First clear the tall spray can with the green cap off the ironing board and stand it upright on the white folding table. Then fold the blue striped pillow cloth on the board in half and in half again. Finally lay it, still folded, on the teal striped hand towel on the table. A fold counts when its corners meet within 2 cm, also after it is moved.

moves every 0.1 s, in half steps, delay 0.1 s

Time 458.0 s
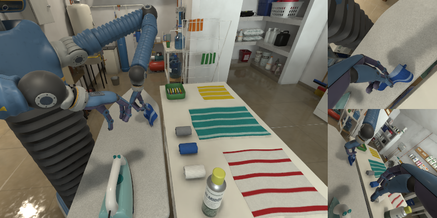C534 R450586353517597517569476568037t515516644i523567642m506568642r490568638e323529261 L464634443551586500586449500000t519473644i524449642m505477595r492479584e466516545

L546432499
L545438501
L537456501502500499500
L521476499
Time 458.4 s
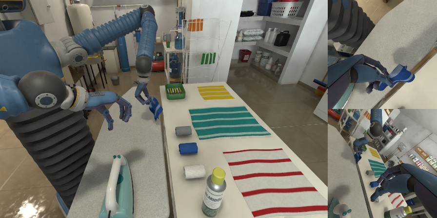C534 R450586353517597517569476568037t515516644i523567642m506568642r490568638e323529261 L474621443550587500587450500000t519473644i524449642m505477595r492479584e462515551

hold
hold
L496496501
hold
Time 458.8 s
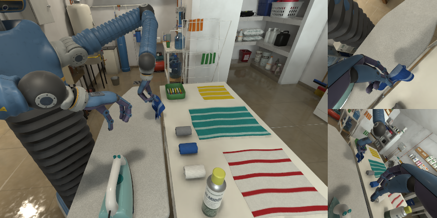C534 R450586353517597517569476568037t515516644i523567642m506568642r490568638e323529261 L476619443550587501587450500000t519473644i524449642m505477595r492479584e462515550

hold
hold
hold
hold
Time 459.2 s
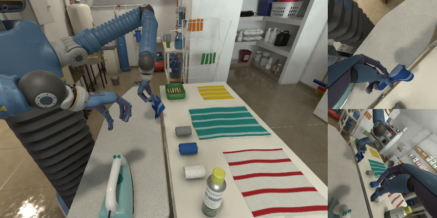C534 R450586353517597517569476568037t515516644i523567642m506568642r490568638e323529261 L476619443550587501587450500000t519473644i524449642m505477595r492479584e461515550

hold
hold
hold
hold
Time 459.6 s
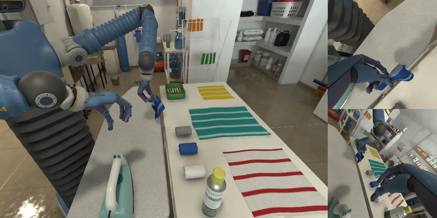C534 R450586353517597517569476568037t515516644i523567642m506568642r490568638e323529261 L476619443550587501587450500000t519473644i524449642m505477595r492479584e462515550

hold
hold
hold
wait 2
L510492500
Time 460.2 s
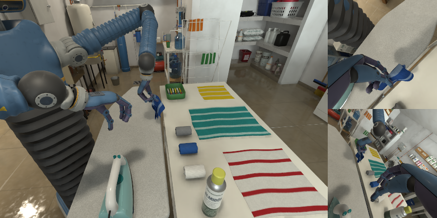C534 R450586353517597517569476568037t515516644i523567642m506568642r490568638e323529261 L476619443550587501587450500000t519473644i524449642m505477595r492479584e462515550

L526486502
L545484503
L559484502
L573484504
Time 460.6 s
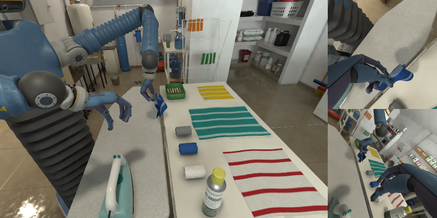C534 R450586353517597517569476568037t515516644i523567642m506568642r490568638e323529261 L482618443550587501587450500000t519473644i524449642m505477595r492479584e461515551

L583482504500498498500
L590484504
L592484504
L590486504500498500500
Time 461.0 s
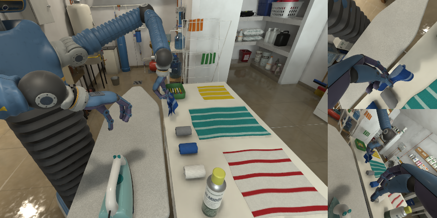C534 R450586353517597517569476568037t515516644i523567642m506568642r490568638e323529261 L502615445550587501587450501000t519473644i524449642m505477595r492479584e463514548

L590488504
L590490504
L590490504499498498500
L589492506
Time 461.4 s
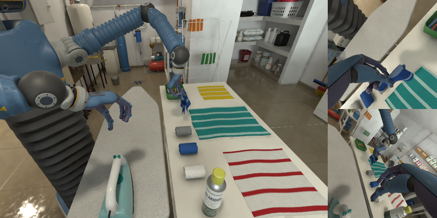C534 R450586353517597517569476568037t515516644i523567642m506568642r490568638e323529261 L522613446549587502587451502000t519473644i524449642m505477595r492479584e466512543

L589494506500498498500
L590496504
L590496502
L592498504
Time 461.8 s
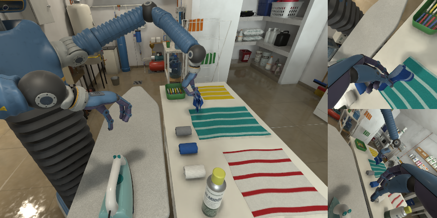C534 R450586353517597517569476568037t515516644i523567642m506568642r490568638e323529261 L542613447550587502587450503000t519473644i524449642m505477595r492479584e471512534

L589500506500498498500
L589502506
L590502504499498498500
L590504504
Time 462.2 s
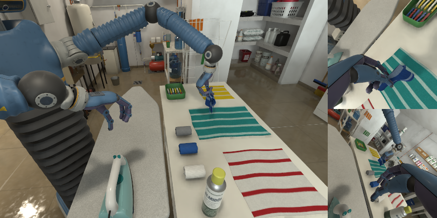C534 R450586353517597517569476568037t515516644i523567642m506568642r490568638e323529261 L562614448550587503587450504000t519473644i524449642m505477595r492479584e476513523

L589506506500498498500
L589510506
L588512503
L576512502
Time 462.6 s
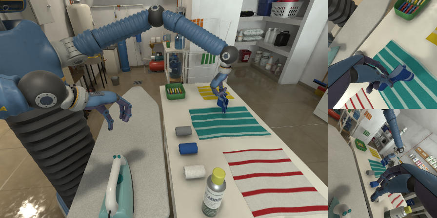C534 R450586353517597517569476568037t515516644i523567642m506568642r490568638e323529261 L581617450549587503587450505000t519473644i524449642m505477595r492479584e483519509

L561512503500498498500
L545510503
L530508503
L510510502e510518469
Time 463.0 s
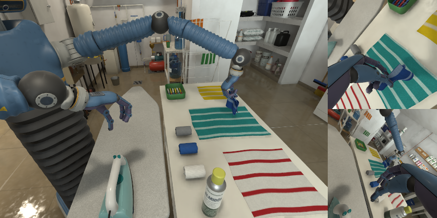C534 R450586353517597517569476568037t515516644i523567642m506568642r490568638e323529261 L593620450549587504587450505000t519473644i524449642m505477595r492479584e486524501

L494516500e505510481
L480518497e501506494
L469524499e501508504
L461522499499500498500e498502516
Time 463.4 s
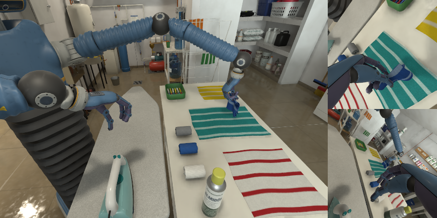C534 R450586353517597517569476568037t515516644i523567642m506568642r490568638e323529261 L593625450550586504586450505000t519473644i524449642m505477595r492479584e486525501

L455524499499500496500
L451524500499500496500
L449520498499500496500
L451520498501500496500
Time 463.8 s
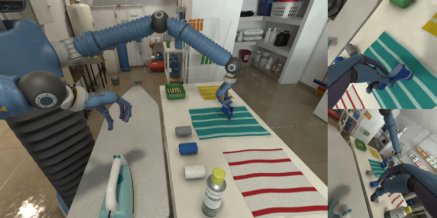C534 R450586353517597517569476568037t515516644i523567642m506568642r490568638e323529261 L584631450552585503585447505000t519473644i524449642m505477595r492479584e484523508

L453522499501500496500
L455522497501500496500
L459520498499500496500
L463518499499500496500
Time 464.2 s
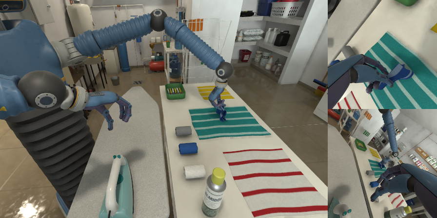C534 R450586353517597517569476568037t515516644i523567642m506568642r490568638e323529261 L576637449555583504583445505000t519473644i524449642m505477595r492479584e482521513

L469512499499500496500
L482504498
hold
hold
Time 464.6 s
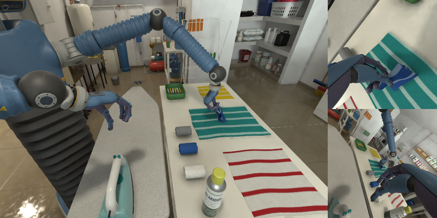C534 R450586353517597517569476568037t515516644i523567642m506568642r490568638e323529261 L571640449557582504582443505000t519473644i524449642m505477595r492479584e482521515

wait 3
L498494501
hold
L498494501
hold
hold
L487496501501500486500
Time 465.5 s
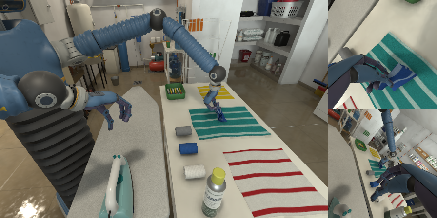C534 R450586353517597517569476568037t515516644i523567642m506568642r490568638e323529261 L571639449557582503582443505000t519473644i524449642m505477595r492479584e482521515

L477498501503500472500e492472500
L471500499502500466500
L470502497502500466500
L470506497502500467500
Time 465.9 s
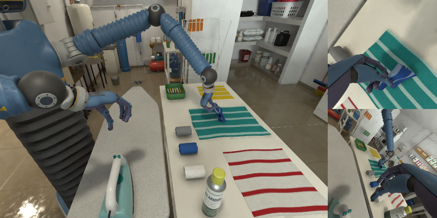C534 R450586353517597517569476568037t515516644i523567642m506568642r490568638e323529261 L568640449574567505567426504000t520473644i524449642m505477595r492479584e479513516

L469510499502500467500
L469514499501500469500
L471512499501500471500
L480506499
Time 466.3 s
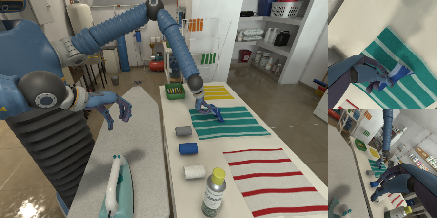C534 R450586353517597517569476568037t515516644i523567642m506568642r490568638e323529261 L563642448587549506549413503000t520473644i524449642m505477595r492479584e478507510

L490500500500500494500
L496496501
hold
hold
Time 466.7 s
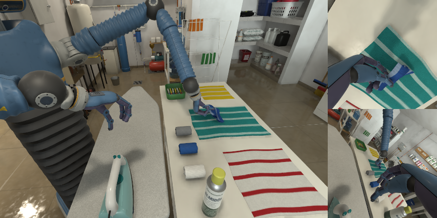C534 R450586353517597517569476568037t515516644i523567642m506568642r490568638e323529261 L562643449588547506547412503000t520472644i524449642m505477595r492479584e478507510

L486502499
L476508498
L469514499501500504500
L469516501500500508500
